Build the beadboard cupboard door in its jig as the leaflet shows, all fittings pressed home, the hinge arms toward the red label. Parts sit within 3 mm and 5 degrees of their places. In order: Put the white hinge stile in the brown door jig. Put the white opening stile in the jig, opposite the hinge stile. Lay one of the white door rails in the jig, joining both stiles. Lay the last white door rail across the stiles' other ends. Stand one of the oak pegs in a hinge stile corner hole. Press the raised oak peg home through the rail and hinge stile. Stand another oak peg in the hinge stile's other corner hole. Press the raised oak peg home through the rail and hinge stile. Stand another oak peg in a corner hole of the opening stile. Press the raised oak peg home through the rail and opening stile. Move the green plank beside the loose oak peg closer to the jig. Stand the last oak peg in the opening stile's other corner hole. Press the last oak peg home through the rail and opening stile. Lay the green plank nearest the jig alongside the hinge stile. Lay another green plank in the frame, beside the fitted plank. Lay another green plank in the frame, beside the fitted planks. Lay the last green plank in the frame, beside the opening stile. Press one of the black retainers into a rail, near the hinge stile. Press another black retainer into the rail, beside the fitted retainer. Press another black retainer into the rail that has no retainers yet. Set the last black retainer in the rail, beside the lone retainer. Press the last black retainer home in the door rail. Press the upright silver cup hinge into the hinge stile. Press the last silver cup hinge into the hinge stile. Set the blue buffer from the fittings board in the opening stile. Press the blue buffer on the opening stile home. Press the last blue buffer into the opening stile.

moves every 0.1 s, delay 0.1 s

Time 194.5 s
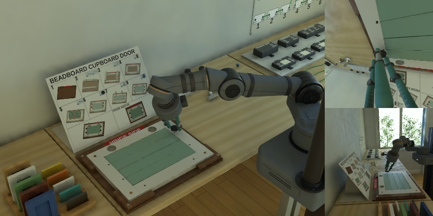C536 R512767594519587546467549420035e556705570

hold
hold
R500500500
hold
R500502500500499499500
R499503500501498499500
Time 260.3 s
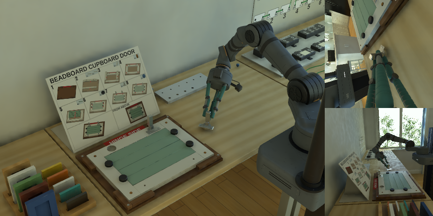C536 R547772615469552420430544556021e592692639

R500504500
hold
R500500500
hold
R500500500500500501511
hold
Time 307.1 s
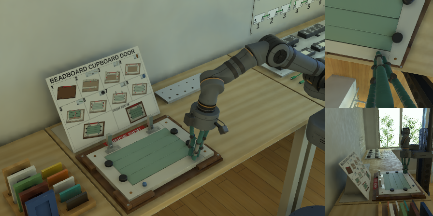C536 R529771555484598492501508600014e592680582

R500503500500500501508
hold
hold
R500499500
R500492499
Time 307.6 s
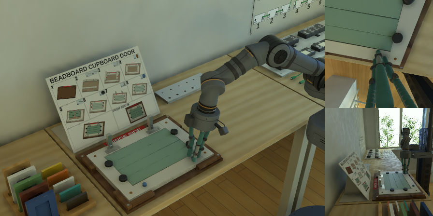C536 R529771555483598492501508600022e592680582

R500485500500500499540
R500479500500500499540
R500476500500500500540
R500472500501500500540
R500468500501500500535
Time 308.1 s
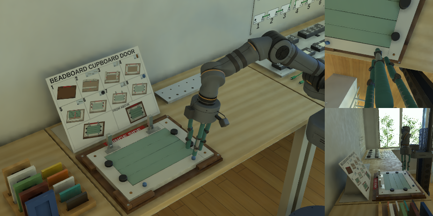C536 R529759555484598492501508600044e594675582

R500468499
R500471500
R499479500
R500487500
R500494500
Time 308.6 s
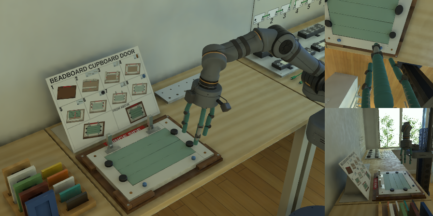C536 R528746554484598493500508600070e595670581

hold
hold
hold
hold
hold
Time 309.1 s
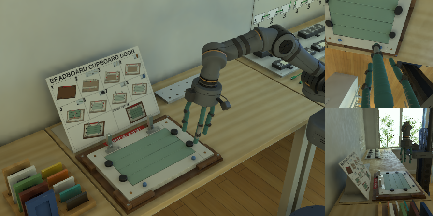C536 R529745554484598493500507600070e595670581

hold
hold
hold
hold
hold
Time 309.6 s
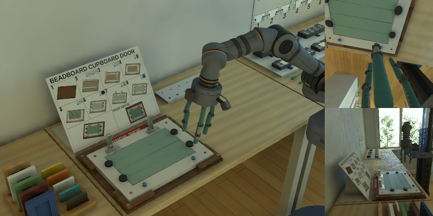C536 R529746554484598493500507600070e595670581

done
